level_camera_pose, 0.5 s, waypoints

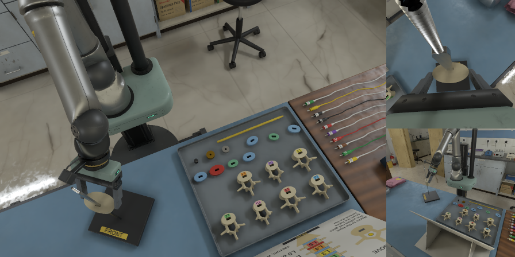R -292 702 189, -14 86 -48, -96 0 28, 89. Base. Camera 904, -6 87 48, 100 7 0
R427676297486586452404500528089 B500500500

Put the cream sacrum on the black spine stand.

R427703297486587452404501528079
